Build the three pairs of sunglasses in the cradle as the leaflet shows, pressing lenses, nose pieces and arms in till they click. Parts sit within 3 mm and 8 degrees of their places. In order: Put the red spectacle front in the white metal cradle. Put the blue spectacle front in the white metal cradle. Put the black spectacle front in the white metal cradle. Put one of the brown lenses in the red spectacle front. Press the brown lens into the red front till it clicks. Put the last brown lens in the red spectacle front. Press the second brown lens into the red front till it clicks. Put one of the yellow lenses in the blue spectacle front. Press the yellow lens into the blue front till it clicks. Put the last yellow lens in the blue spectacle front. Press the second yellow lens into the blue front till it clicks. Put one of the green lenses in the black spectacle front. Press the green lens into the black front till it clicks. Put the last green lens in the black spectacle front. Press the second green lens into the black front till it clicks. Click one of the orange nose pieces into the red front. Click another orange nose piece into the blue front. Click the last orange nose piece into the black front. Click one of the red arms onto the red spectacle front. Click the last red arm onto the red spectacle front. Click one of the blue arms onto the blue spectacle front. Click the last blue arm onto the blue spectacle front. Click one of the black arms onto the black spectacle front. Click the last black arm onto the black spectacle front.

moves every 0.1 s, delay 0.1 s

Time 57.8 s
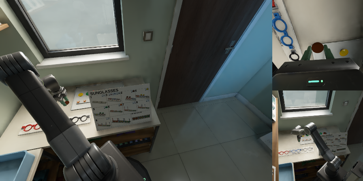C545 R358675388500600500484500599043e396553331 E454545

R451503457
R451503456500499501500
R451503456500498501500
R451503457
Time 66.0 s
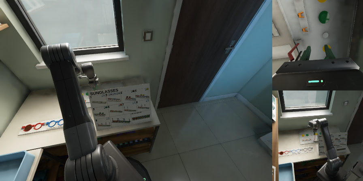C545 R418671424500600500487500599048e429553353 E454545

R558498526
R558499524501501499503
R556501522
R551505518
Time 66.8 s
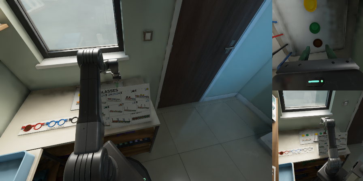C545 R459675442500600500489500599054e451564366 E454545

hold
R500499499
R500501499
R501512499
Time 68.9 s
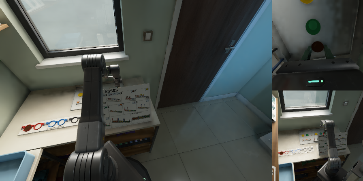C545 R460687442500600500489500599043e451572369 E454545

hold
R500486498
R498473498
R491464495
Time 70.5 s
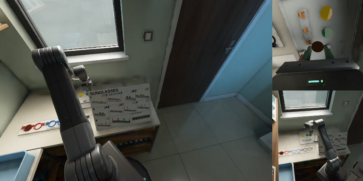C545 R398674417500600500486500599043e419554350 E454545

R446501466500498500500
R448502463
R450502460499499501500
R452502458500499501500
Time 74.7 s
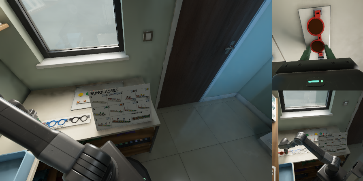C545 R322687347500600500480500598048e374562307 E454545

R501498500
hold
hold
R501499500
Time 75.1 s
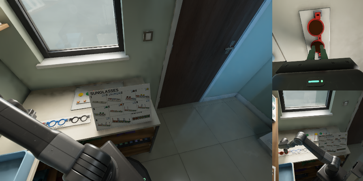C545 R322686347500600500480500598017e374562307 E454545

hold
R501502500
R501505500
R501504500
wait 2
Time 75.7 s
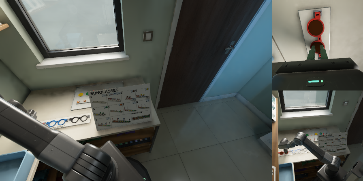C545 R321687347500600500480500598017e374563307 E454545

R501504500
R501507500
R501509500
R501512500
hold
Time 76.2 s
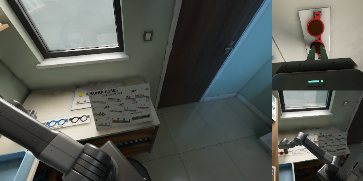C545 R321688347500600500480500598017e373563308 E454545

hold
R501499500
R501486500
R504469504
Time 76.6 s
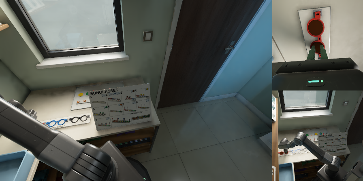C545 R322687347500600500480500598017e374563307 E454545

R509458510500500501505
R517466522500500500500
R524480535500501500510
R530491544
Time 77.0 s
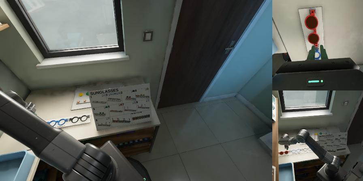C545 R326673354500600500480500598018e380554309 E454545

R533495549500502500505
R534498550
R535499550500502500506
R535499550500503500500
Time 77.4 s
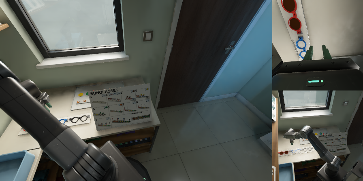C545 R340671375500600500482500598038e387553320 E454545

R535498551501503500505
R534499551501502500500
R534499550500502500505
R534499550500502500500
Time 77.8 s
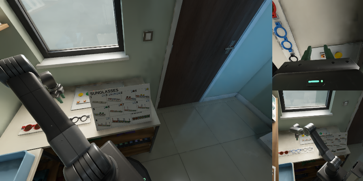C545 R355671397500600500486500599048e395556333 E454545

R534499549501502500506
R532502546
R529505541500501499500
R520511529500501499500
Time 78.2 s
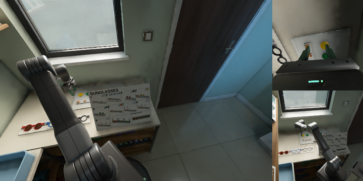C545 R369672418500600500488500599054e403563345 E454545

R511514516
R504509505
hold
R500499498
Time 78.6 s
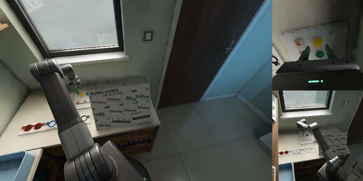C545 R374676425500600500489501599054e405570351 E454545

hold
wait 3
R499499498
hold
hold
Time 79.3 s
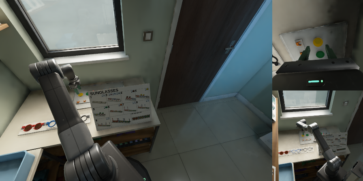C545 R373676424500600500489500599054e405570351 E454545

hold
R499512499
R498524499
R498527499
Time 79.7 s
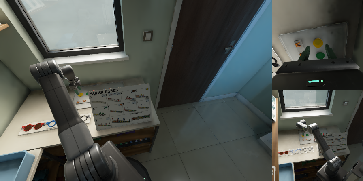C545 R373680424500600500489500599054e404571352 E454545

R499520500
R500511499
hold
hold
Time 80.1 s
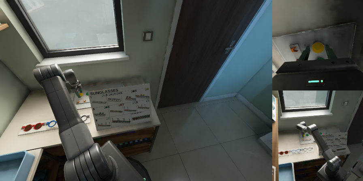C545 R373688424500600500489500599054e403577353 E454545

R500498500500500501485
hold
hold
hold
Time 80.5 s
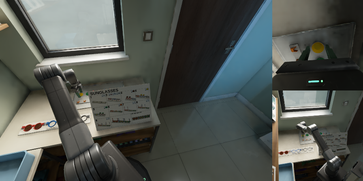C545 R373687425500600499489500599054e403577353 E454545

hold
hold
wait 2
R500486498
R500472497
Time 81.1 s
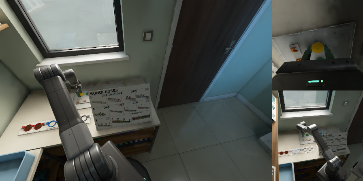C545 R373687424500600499489501599043e403577353 E454545

R497464488
R492467477
R485479461500499499500
R481494448500498499500
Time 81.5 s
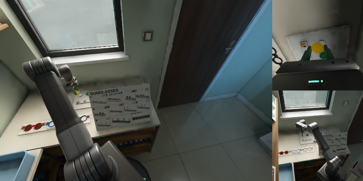C545 R370673418499600500489500599043e404566348 E454545

R478502440500497500500
R478505438500497500500
R478506437500498500500
R477505437500498500500
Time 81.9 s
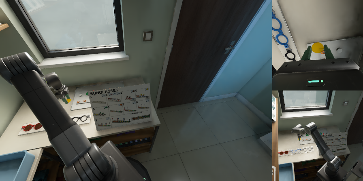C545 R359675389500600500485500599043e396553331 E454545

R477505437499497500500
R478506438499497500500
R479508441500497501500
R481511446
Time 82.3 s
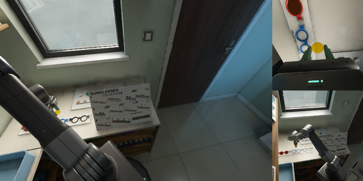C545 R350677365500600500481500598043e391549320 E454545

R487515462499499500500
R493516479
R498511492
hold
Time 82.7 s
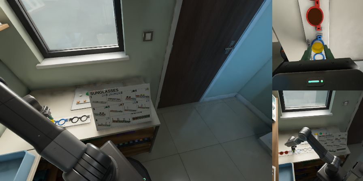C545 R345684351500600500479500598043e385550312 E454545

hold
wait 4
R501499501
hold
hold
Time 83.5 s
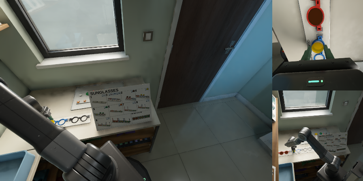C545 R345684351500600500479500598043e384551312 E454545

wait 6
R500503500
R500506500
R500507500
R501505500500500500510
